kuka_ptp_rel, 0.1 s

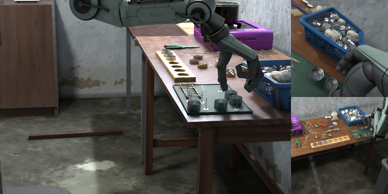R joints 33 26 70 18 -64 -30, 674 -293 66, 0 0 -100, 100 -9 0, 52, tips 19 21 149, 31 92 151, 8 91 150, -13 48 79. Torso joints 675. Camera 128 -1586 480, 19 93 -31, 98 -20 1

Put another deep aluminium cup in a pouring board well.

PTP_REL {A1 -0.04, A2 0.02, A3 -0.51, A4 0.05, A5 0.49, A6 -0.13}
GRIP(52.2)
